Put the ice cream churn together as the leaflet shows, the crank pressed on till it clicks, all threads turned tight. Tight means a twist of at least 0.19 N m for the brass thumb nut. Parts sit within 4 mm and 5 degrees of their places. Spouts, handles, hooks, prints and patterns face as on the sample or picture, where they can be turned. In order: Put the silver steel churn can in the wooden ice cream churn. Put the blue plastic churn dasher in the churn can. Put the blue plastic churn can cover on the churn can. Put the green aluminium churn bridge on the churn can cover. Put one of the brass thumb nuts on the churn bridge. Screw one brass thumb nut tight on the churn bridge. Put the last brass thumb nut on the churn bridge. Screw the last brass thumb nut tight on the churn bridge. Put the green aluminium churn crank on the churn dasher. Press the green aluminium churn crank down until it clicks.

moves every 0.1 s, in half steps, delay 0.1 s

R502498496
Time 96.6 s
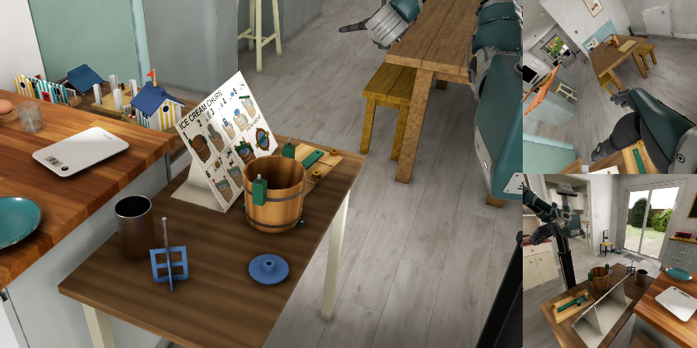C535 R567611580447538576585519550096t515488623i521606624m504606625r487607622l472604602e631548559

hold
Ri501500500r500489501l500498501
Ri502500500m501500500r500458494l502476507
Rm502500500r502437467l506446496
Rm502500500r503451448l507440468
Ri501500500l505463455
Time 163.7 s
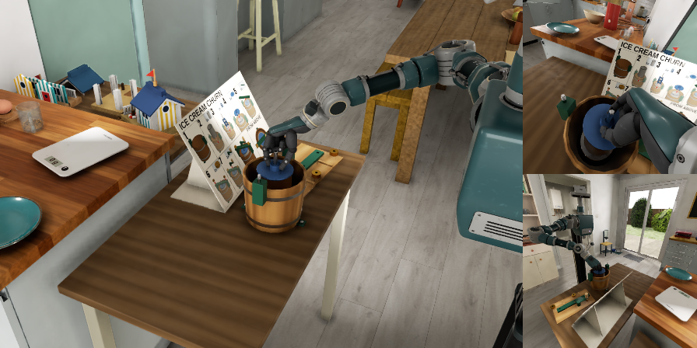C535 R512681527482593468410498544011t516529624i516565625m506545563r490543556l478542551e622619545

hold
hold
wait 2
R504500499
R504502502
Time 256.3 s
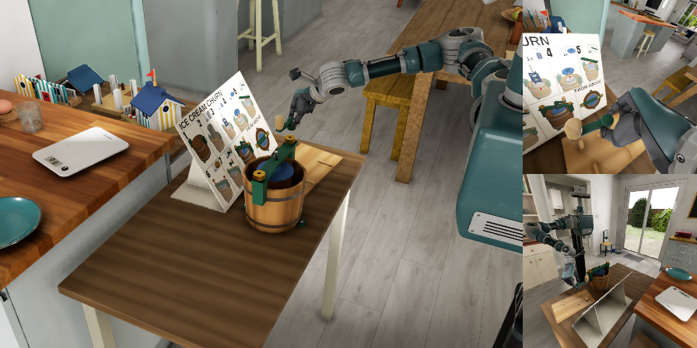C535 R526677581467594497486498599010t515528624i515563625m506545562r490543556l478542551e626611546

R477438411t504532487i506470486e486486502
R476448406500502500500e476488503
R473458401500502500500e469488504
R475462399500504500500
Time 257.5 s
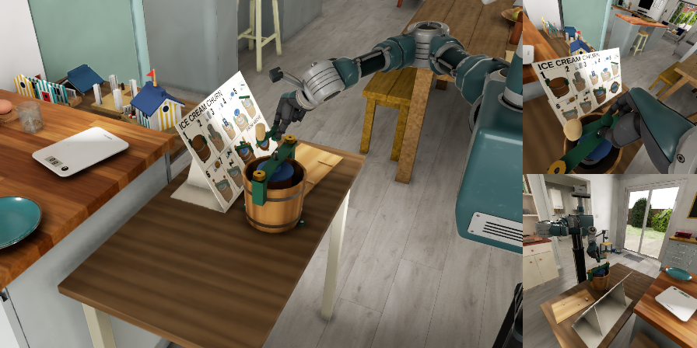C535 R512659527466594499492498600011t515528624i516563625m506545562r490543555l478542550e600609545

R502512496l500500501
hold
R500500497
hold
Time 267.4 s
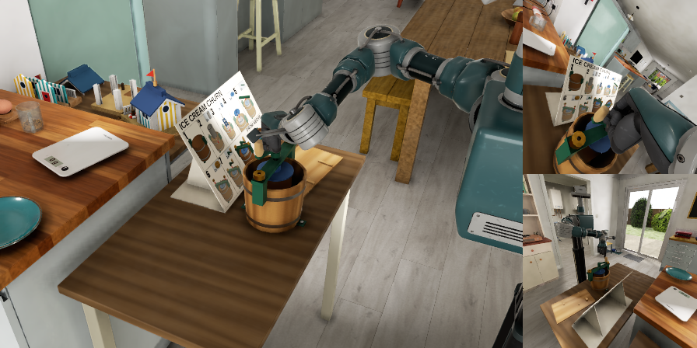C535 R505659512488592537470461587000t521544580i517548624m506544575r490540566l478539560e571608533

R470498529
R475498533
R481498536
R486498539
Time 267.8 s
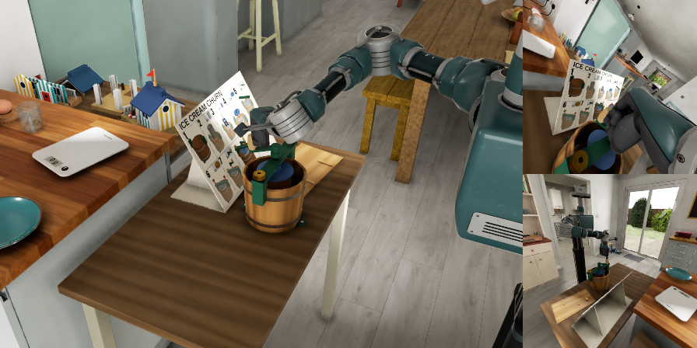C535 R498659519488592536470462587000t521544580i517548624m506544575r490540566l478539560e572607533

R493498541
R500498540
R506498540
R510498539
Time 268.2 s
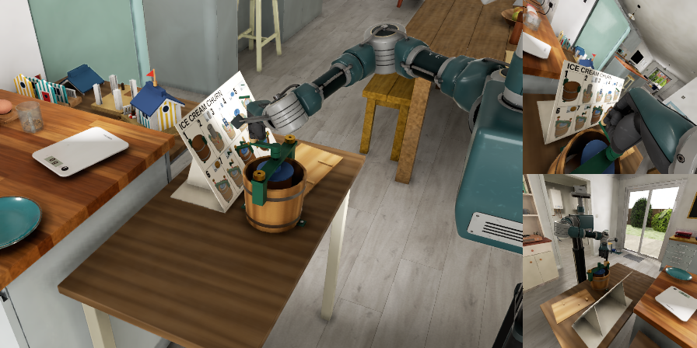C535 R497659527488592536470462587000t521544580i517548624m506544575r490540566l478539560e575607535

R516498536
R524498533
R529498530
R534498526
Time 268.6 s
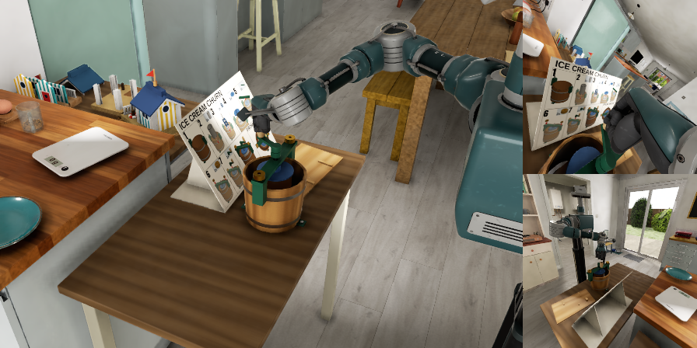C535 R501659535488592536470462587000t521544580i517548624m506544575r490540566l478539560e582607539

R536498522
R539500516
R542500511
R539500505
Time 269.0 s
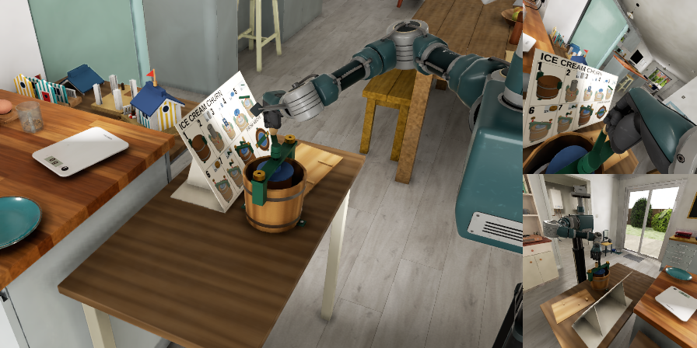C535 R509659540487592536470462587000t521544580i517548624m506544575r490540566l478539560e592607543

R534498499
R526498496
R517498495
hold
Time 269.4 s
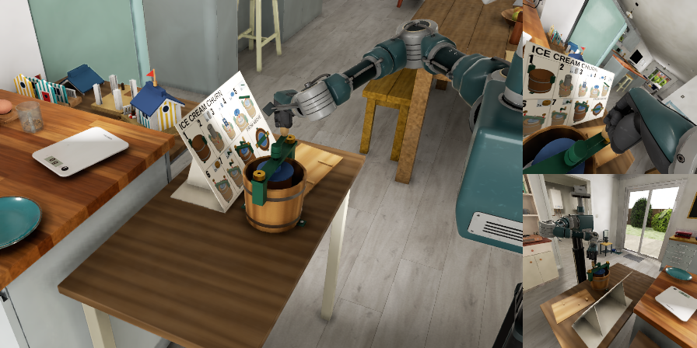C535 R514659540487592536470461587000t521544580i517548624m506544575r490540566l478539560e596607544

R503500497
hold
R500496497
R495490497
R492476497
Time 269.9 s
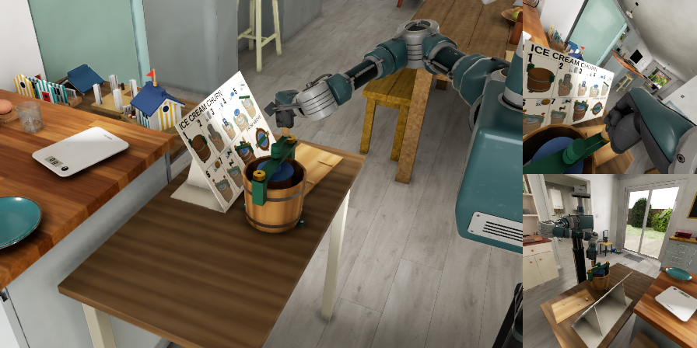C535 R515659540488592536470462587000t521544580i517548624m506544575r490540566l478539560e597607544

R493462498
R499456499
R501464499
R503480497
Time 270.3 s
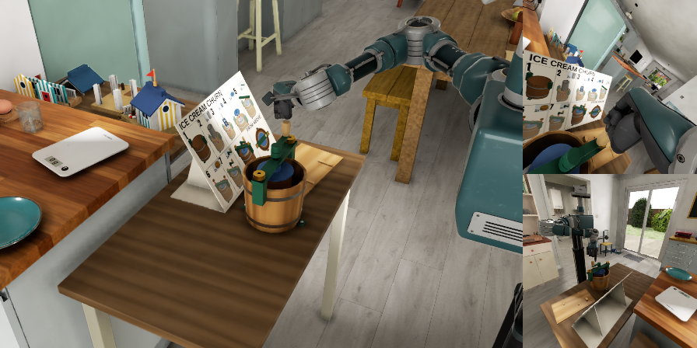C535 R514652540488592536470462587000t521544580i517548624m506544575r490540566l478539560e597605544

R500490497
hold
hold
hold
R501502489
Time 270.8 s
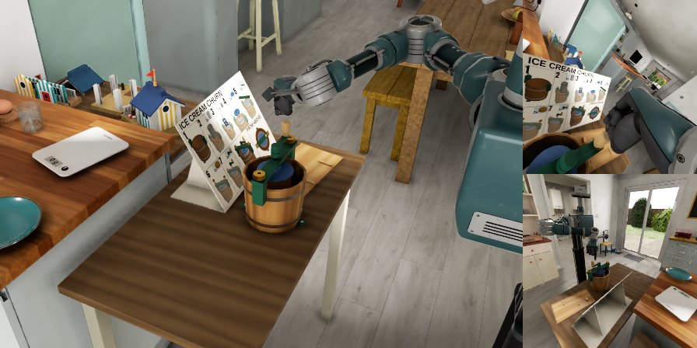C535 R514650541488592536470462587000t521544580i517548624m506544575r490540566l478539560e597604544

R500506482
R498512467
R496518456
R495524443501498499500
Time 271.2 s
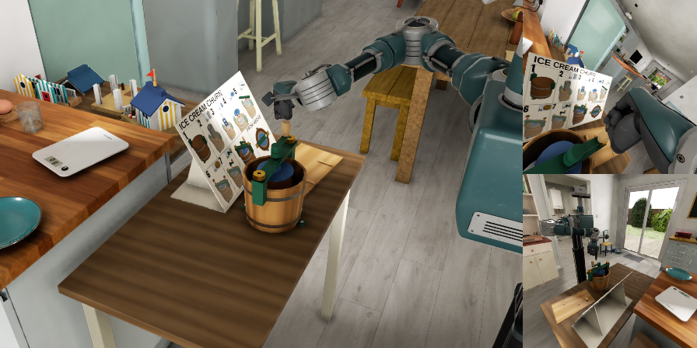C535 R513652536487592536470462587000t521544580i517548624m506544575r490540566l478539560e595605543

R495526443
R496530453
R498532467e475514490
R500528482e488510495
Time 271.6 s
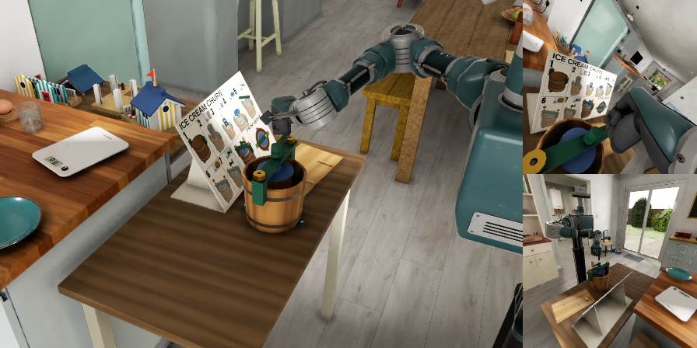C535 R512658527488592537469461587000t521544580i517548624m506544575r490540566l478539560e587609541

R501520489e496508498
Re500506500
R500504497
hold
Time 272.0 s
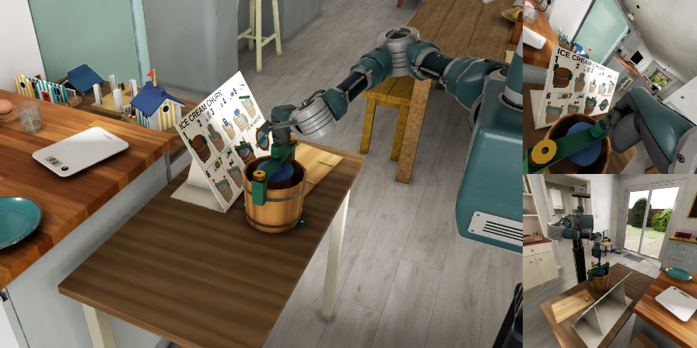C535 R512662525488592537469461587000t521544580i517548624m506544575r490540566l478539560e585611540

hold
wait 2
R503500497
R503504497
R501508499
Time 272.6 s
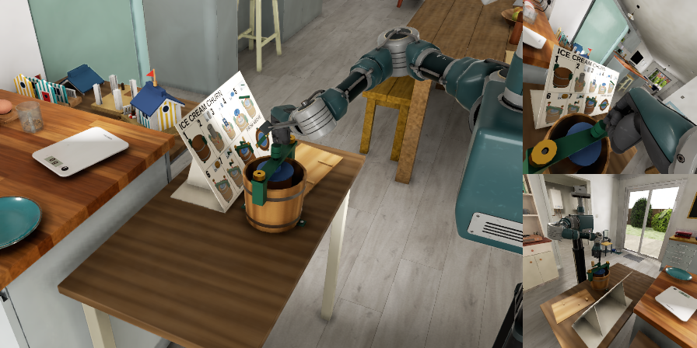C535 R512662525488592537469461587000t521544580i517548624m506544575r490540566l478539560e585611540

R500510497
R500510497
R502510496
R502512496i499503501
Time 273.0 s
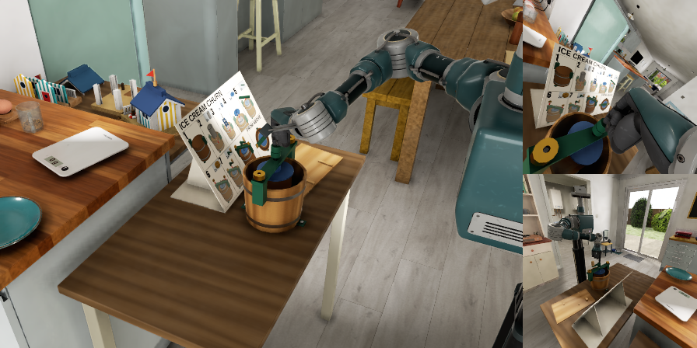C535 R512664525487592537469461587000t521544580i517548624m506544575r490540566l478539560e585612540

R500518497
R501522499i500502501
R503526500
R501530501i500499500
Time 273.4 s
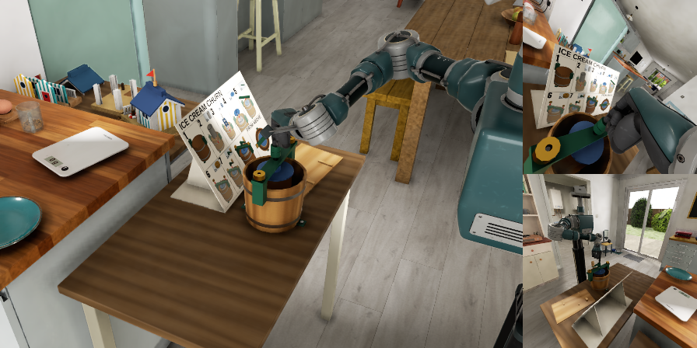C535 R512664524486592538470460587000t521544580i517551626m506544575r490540566l478539560e585613540

R500534503i501496499
R500538503i501494498
R501540501i501493498
R501544501i501493498
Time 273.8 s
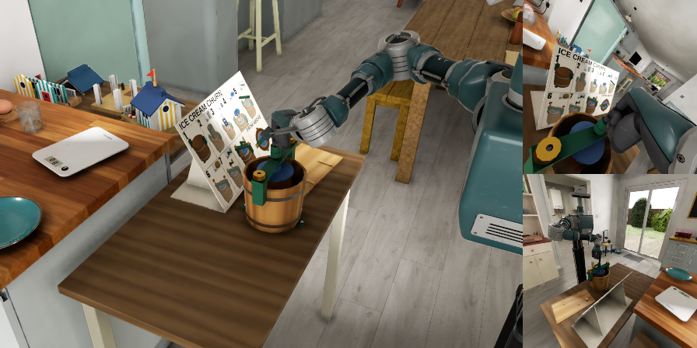C535 R512665525485591538471459586000t521544580i517552626m506544575r490540566l478539560e585613539

R501550501i501492497e499510499
R501552504
R496504501499500499500i501492497
hold
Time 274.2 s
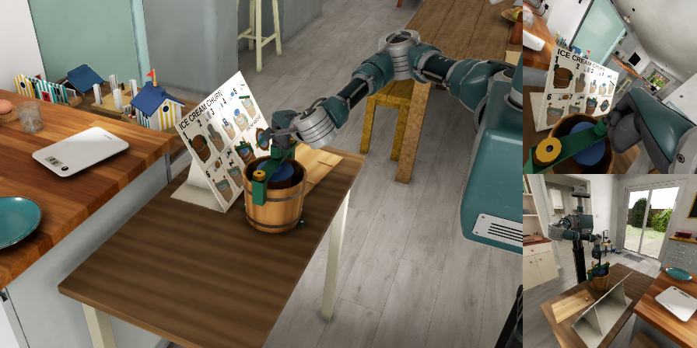C535 R512664525485591539471458586000t521544580i517548624m506544575r490540566l478539560e584613539

hold
Ri501495498
hold
hold
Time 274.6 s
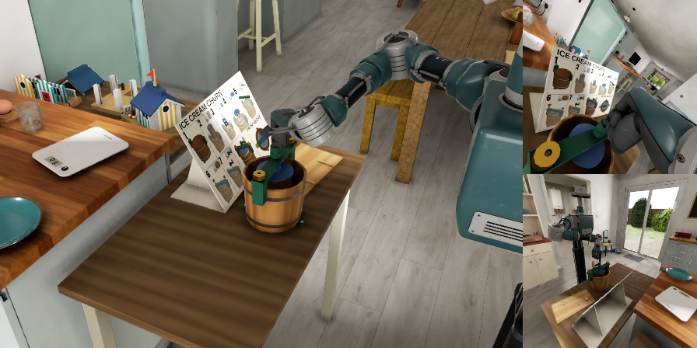C535 R511664526484591539471458586000t521544580i518544623m506544575r490540566l478539560e584613539

R500506494i500498499
R500502494
R500494494
R499476496
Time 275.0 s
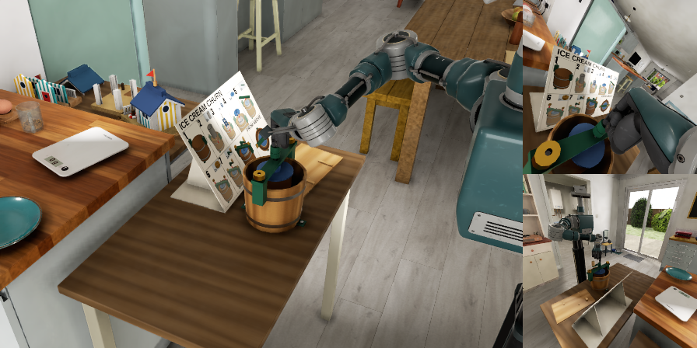C535 R511664525485591539471459586000t521544580i518544623m506544575r490540566l478539560e584613539

R500460497
R502450496i500501501
R503454497i500502501
R503462497
